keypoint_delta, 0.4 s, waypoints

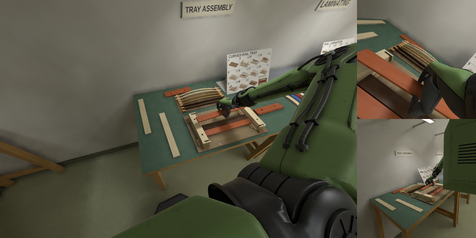R 271 571 500, -3 100 -7, -38 5 93, 21, tips 16 21 106, 17 72 107, 6 44 65, -10 38 58. Base. Head -23 52. Camera 663, 0 78 62, 100 0 0

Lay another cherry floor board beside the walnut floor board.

R525498525487497500502498473t501508498i501492498m500500500r500500501 B500500500
